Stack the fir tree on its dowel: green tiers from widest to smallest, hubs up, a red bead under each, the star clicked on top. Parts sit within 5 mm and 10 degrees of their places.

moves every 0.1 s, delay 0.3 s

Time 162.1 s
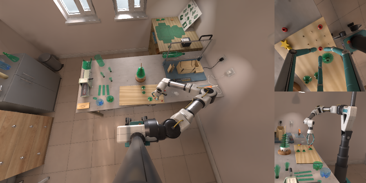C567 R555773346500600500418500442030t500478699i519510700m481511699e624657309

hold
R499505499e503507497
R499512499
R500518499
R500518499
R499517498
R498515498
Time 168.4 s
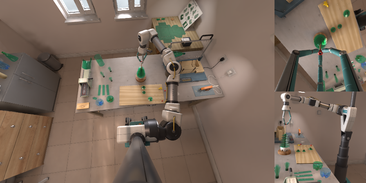C567 R511700422500600500418500442013t500489699i511506699m488508699e559633346

R499506498
R499505498
R499503498
hold
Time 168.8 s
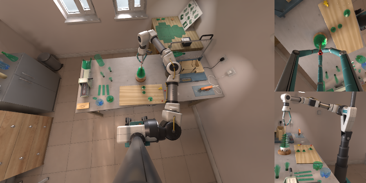C567 R511702422500600500418500442013t500489699i511506699m488508699e560634346

hold
hold
hold
hold
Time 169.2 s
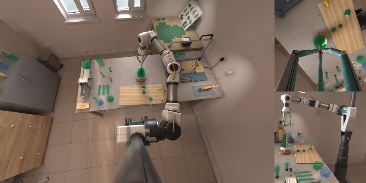C567 R511704422500600500418500442013t500488699i511506699m488507699e560634346

R498499497
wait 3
R499507498
R499516498
R499527498
R499534498
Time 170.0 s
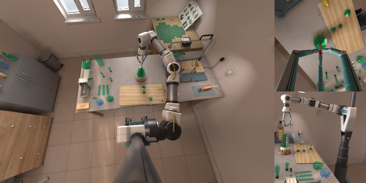C567 R511704422500600500418500442013t500488699i511506699m488507699e560634346

R499537498
R499538498
R499533498
R499526498
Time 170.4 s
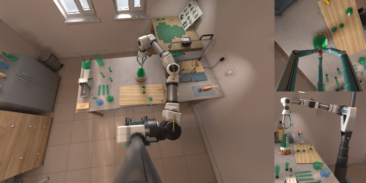C567 R511715422500600500418500442013t500488699i511506699m488507699e561640347

R499515498
Rt499506498i490496496m511493496
Rt500502499i497498499m504498499
R499498499t500499500i501500500m499500500
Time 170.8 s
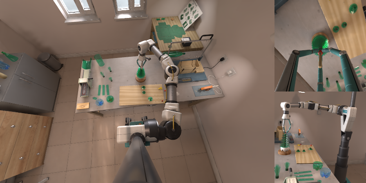C567 R511725422500600500418500442013t500488699i511506699m488507699e561645347

Rt500499500i501501500m499501500
Rt500498500i501501500m499501500
Rt500498500i502501500m498501500
R499498498t500494500i505503500m495503500
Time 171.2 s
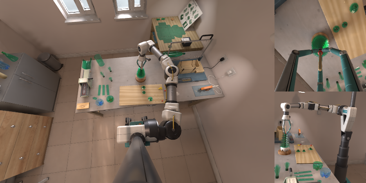C567 R511725422500600500418500442016t500487699i512507699m486508700e561645347

Rt500494500i506503500
Rt500495500
Rm499500500
R499492497t500499500
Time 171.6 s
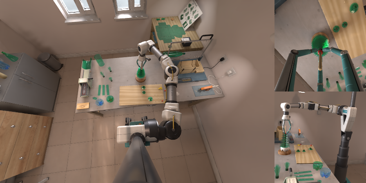C567 R511725422500600500418500442027t500481699i517509699m482511700e561645347

R499482493
R501479479
R504484460
R510498446
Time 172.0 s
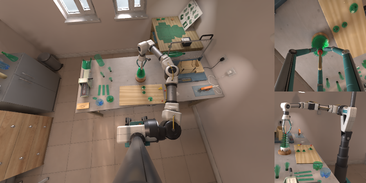C567 R511723421500600500418500442030t500479699i519510699m481511700e562644347

R515512439
R520525440e552503482
R521533442
R522537443
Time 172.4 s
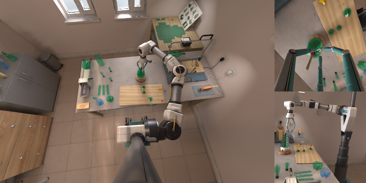C567 R513720409500600501418501442030t500479699i519510699m481511700e572640345

R522539443
R522539444
R522539445
R522539445
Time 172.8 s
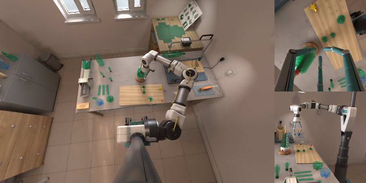C567 R521733388500600501418501442030t500479699i519510699m481511700e592642337

R523538445499500500500
R523539444e529514478
R523538445
R522539446
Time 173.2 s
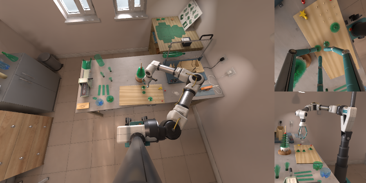C567 R528747370500600501418500442030t500479699i519510699m481511700e604648330

R520540448
R516536455
R512530465
R507519478
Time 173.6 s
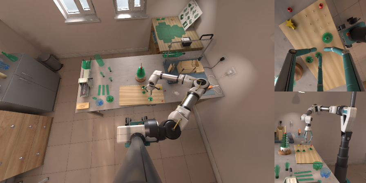C567 R536760352500600501418500442030t500479699i519510699m481511700e612652322

R503510488
hold
hold
hold
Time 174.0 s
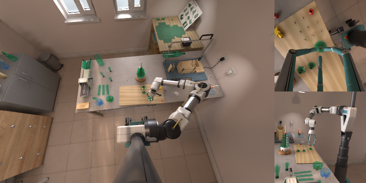C567 R539768343500600500418500442030t500479699i519510699m481511700e615656319

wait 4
R500499500
R500499501
hold
R499499500
hold
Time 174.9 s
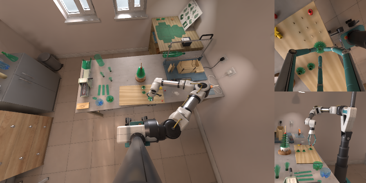C567 R539768343500600500418500442030t500479699i519510699m481511700e615656319

hold
R499506499e500500500
R499513499
R499518499
R499519499
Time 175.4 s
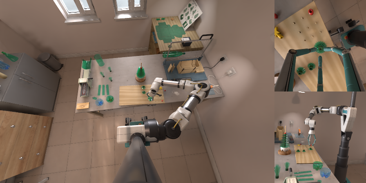C567 R539768343500600500418500442030t500479699i519510699m481511700e615656319

R500518499
R500516498
R499511498
R499505499
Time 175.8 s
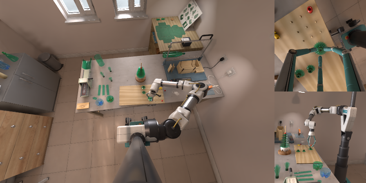C567 R539775343500600500418500442030t500479699i519510699m481511700e613660321

hold
Rt500502500i498499500m503499500
Rt500504500i496498500m505498500
R499499499i496498500m505498500
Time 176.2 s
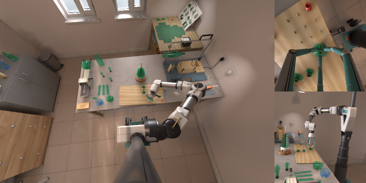C567 R539779343500600500418500442030t500479699i519510699m481511700e613661321

Rt500504500i496498500m505497500
Rt500504500i496498500m504497500
Ri496498500m505497500
Rt500501500i496498499m504498499
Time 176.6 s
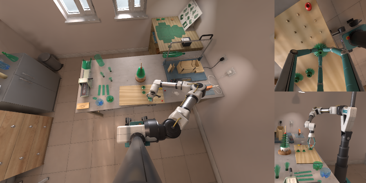C567 R540779343500600500418500442021t500483699i515508700m486508700e613661321

Rt500505498i491496496m509495496
Rt500510496i486493494m514492494
Ri486493494m514492494
Rm514493495
Ri486492495
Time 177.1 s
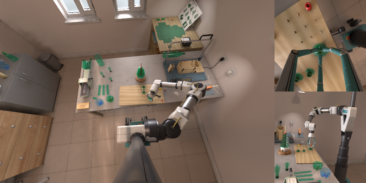C567 R539779343500600500418500442018t500485699i514507699m487507699e613661321

Rm514494495
hold
hold
R499488499
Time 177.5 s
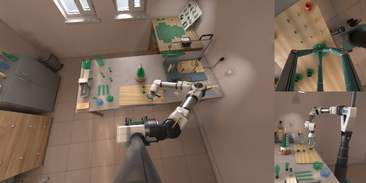C567 R539779343500600500418500442017t500485699i514507699m488507699e613661321

R499476500
R497459505e507480495
R494449511e506474497
R490443523
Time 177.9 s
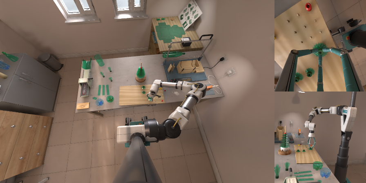C567 R539776343500600500418500442017t500485698i514507699m488507699e614660320

R486444531
R484446537
R483447540
R483447540
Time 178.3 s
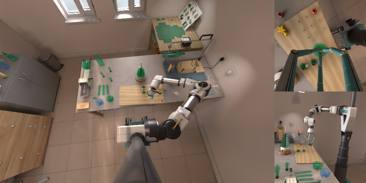C567 R537759350500600500418500442017t500485698i514507699m488507699e614651321

R483447540
R483447540e481479514
R483447540e479476514
R483447540e478479514
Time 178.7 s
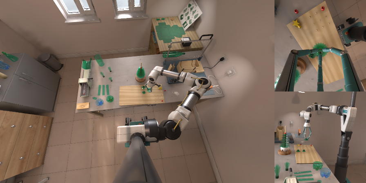C567 R532741363500600500418500442017t500485698i514507699m488507699e609645325

R483447540e476480514
R483447540m514495495
R483447540
R483448539
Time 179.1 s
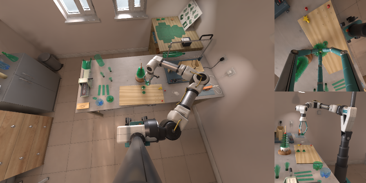C567 R527724377500600500418500442017t500485698i514507699m488507699e601637330

R483448541
R482452544
R480457548
R478468552
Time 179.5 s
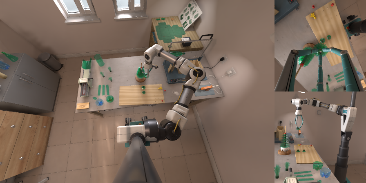C567 R522706391500600499418500442017t500486698i514507699m488507699e591631335

R476479555
R477491553
R480502547
R487512532
